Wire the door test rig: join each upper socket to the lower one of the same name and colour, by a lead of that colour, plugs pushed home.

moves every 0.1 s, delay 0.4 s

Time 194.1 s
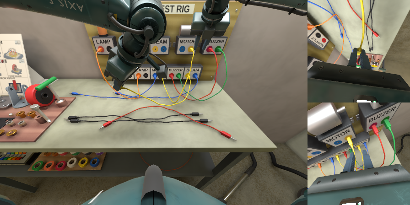C541 R550531373513581557597500477024e593500288 L471545325452581534457512410011e426488286 E500540

R510510470499519500500e502493493 L517482528503517497500e500502502
R510509470499519500500 L519486529502518497500e501504504
R509509470500519500500 L519489530502518497500
R509510470500519500500 L520495531502518497500
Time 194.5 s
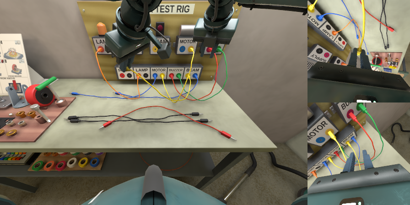C541 R554535360528582550587500451024e596498284 L477533335466580549436518426011e424488285 E500540

R509510470499519500500 L520499532502518497500
R509509470499519500500e501494494 L520501532502518496500
R510510470500519500500e498488489 L519503532502517496500
R509510470500519500500e499489489 L519504533502517496500
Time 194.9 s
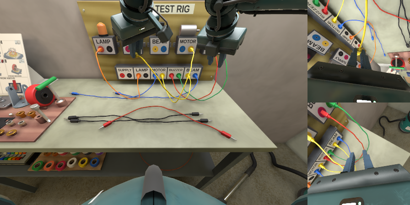C541 R558539347541582540569500428024e597496281 L485527348484580558419523446011e425490287 E500540

R509509470500519500500 L518505532502517497500
R509509470499519500500 L515507530501517497500
R509510470500519501500 L512508527501515497500
R509510470500518500500 L509509523501511497500
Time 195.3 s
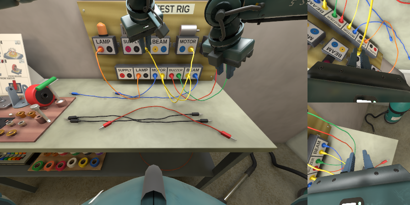C541 R563543333551582527546500411024e598493278 L494527362504579562409528469011e426496293 E500540

R509508472499517500500 L506509517500507498500
R506506479499512500500 L503507512
R504505486500506500500 L502505508500501500500
R502503493 L501502504
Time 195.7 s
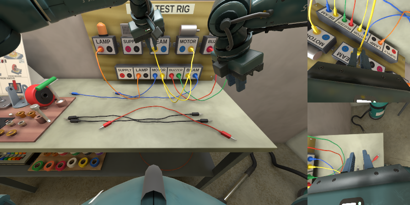C541 R567547320556582511519501402024e599492275 L501530375522577560406533493011e429504299 E500540

hold
hold
R500500500
hold
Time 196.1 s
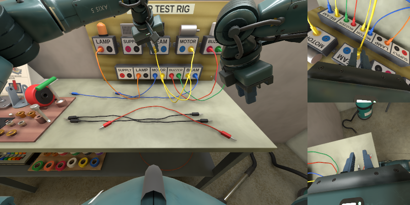C541 R569550310558582501501500400024e602493273 L503533381528577558406534499011e431508302 E500540

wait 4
L500499499
L500498497
hold
hold
hold
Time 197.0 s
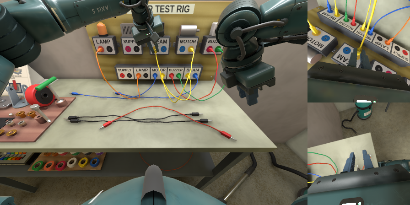C541 R570550310557582500501500400024e603493273 L502533382527577558406534499011e432508302 E500540

L500501503500501500500
L500502505501501500500
L500501506501501500500
L500500507
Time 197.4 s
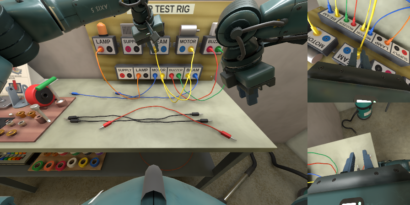C541 R570550310557582500501500400024e603493273 L502532381527577558406534499011e431508302 E500540

L500500509
L501501510
L500501510
L500502510
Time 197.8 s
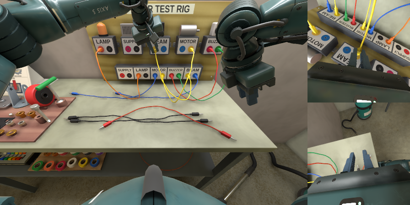C541 R570550310557582500501500400024e603493273 L502533383528576558406534501011e432509302 E500540

hold
hold
L500501504
L500501498
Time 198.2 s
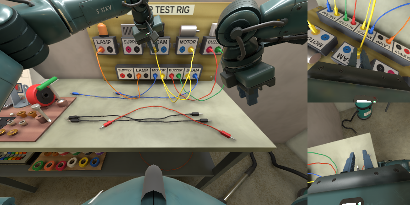C541 R570550310557582501501500400024e603493273 L503532384528578557406534500011e435510303 E500540

L500501495
L500500494
hold
L500500499
hold
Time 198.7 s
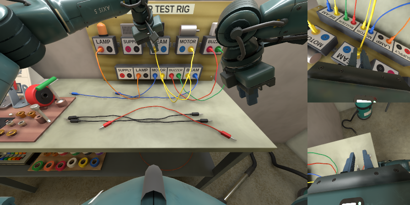C541 R570551310557582500501500400024e603493272 L502533383528576558406534501011e433509302 E500540

hold
hold
hold
hold
L500500501
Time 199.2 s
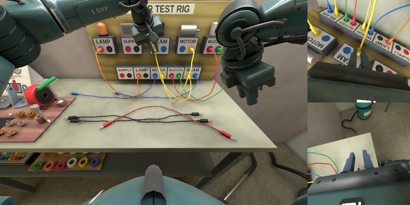C541 R570550310557582500501500400024e603493273 L502533382528576558406534501011e431509302 E500540

L500499503
L500499505
L500500506
L500501509
L500501511
L500501512502499500500
hold
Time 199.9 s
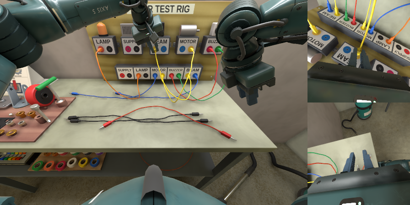C541 R570550310557582500501500400024e603493273 L502532383528576558406534501011e432509302 E500540

hold
L499501504
L499501498502500499500
L500500495
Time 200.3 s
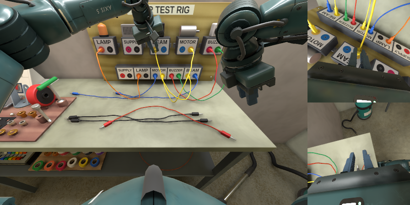C541 R570550310557582501501500400024e603493273 L503532385528578556406534500011e435510304 E500540

L500499494
hold
hold
L500501500
